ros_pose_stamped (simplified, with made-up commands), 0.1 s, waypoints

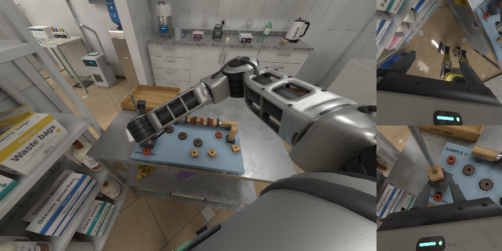R 500 -26 150, 67 0 -75, 0 -100 0, 47. L 299 271 422, 0 0 -100, 0 -100 0, 110. Head -26 47. Camera 112 -36 550, 62 -30 -73, -44 -90 0
right_pose: {position: {x: 0.5003, y: -0.0259, z: 0.1500}, orientation: {x: 0.934, y: 0.000, z: 0.356, w: 0.003}}
right_gripper: {position: 0.0470}
left_pose: {position: {x: 0.2987, y: 0.2710, z: 0.4216}, orientation: {x: -1.000, y: 0.000, z: 0.000, w: 0.000}}
left_gripper: {position: 0.1100}
head: {pan: -0.456, tilt: 0.812}

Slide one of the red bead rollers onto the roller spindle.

right_pose: {position: {x: 0.4876, y: -0.0235, z: 0.1431}, orientation: {x: 0.932, y: -0.068, z: 0.355, w: 0.029}}
left_pose: {position: {x: 0.2990, y: 0.2712, z: 0.4213}, orientation: {x: -1.000, y: -0.005, z: 0.000, w: 0.000}}
